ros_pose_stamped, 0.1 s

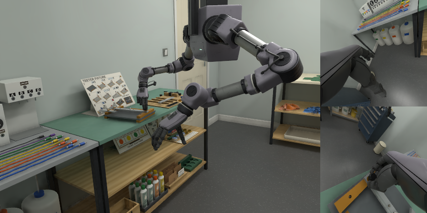R 332 -394 76, -1 -1 -100, 20 98 -1, 22, tips 15 27 124, 22 64 126, 5 64 126, -11 40 66, -27 37 59. L 321 390 133, 0 0 -100, -100 0 0, 96, tips 15 12 123, 26 -105 124, 5 -106 125, -16 -106 122, -40 -102 103. Base. Camera 496 1330 541, -15 -96 -26, -99 16 -4
right_pose: {position: {x: 0.3316, y: -0.3937, z: 0.0760}, orientation: {x: -0.100, y: -0.995, z: 0.004, w: 0.002}}
right_gripper: {position: 0.0217}
right_thumb: {thumb_x: 0.0148, thumb_y: 0.0273, thumb_z: 0.1242}
right_index: {index_x: 0.0220, index_y: 0.0643, index_z: 0.1256}
right_middle: {middle_x: 0.0050, middle_y: 0.0637, middle_z: 0.1257}
right_ring: {ring_x: -0.0113, ring_y: 0.0402, ring_z: 0.0660}
right_little: {little_x: -0.0270, little_y: 0.0373, little_z: 0.0591}
left_pose: {position: {x: 0.3206, y: 0.3900, z: 0.1332}, orientation: {x: 0.707, y: -0.707, z: 0.000, w: 0.000}}
left_gripper: {position: 0.0960}
left_thumb: {thumb_x: 0.0150, thumb_y: 0.0120, thumb_z: 0.1231}
left_index: {index_x: 0.0259, index_y: -0.1054, index_z: 0.1244}
left_middle: {middle_x: 0.0050, middle_y: -0.1062, middle_z: 0.1253}
left_ring: {ring_x: -0.0161, ring_y: -0.1063, ring_z: 0.1217}
left_little: {little_x: -0.0397, little_y: -0.1020, little_z: 0.1032}
base: {forward: 0.0000, left: 0.0000, turn_left: 0.000}

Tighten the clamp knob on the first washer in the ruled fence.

right_pose: {position: {x: 0.3315, y: -0.3926, z: 0.0749}, orientation: {x: -0.317, y: -0.948, z: 0.002, w: -0.001}}
right_gripper: {position: 0.0037}
right_thumb: {thumb_x: 0.0158, thumb_y: 0.0413, thumb_z: 0.1203}
right_index: {index_x: 0.0220, index_y: 0.0603, index_z: 0.1236}
right_middle: {middle_x: 0.0050, middle_y: 0.0567, middle_z: 0.1227}
right_ring: {ring_x: -0.0113, ring_y: 0.0402, ring_z: 0.0630}
right_little: {little_x: -0.0270, little_y: 0.0373, little_z: 0.0561}
left_pose: {position: {x: 0.3204, y: 0.3897, z: 0.1334}, orientation: {x: 0.707, y: -0.707, z: 0.000, w: 0.000}}
base: {forward: 0.0000, left: -0.0002, turn_left: 0.000}
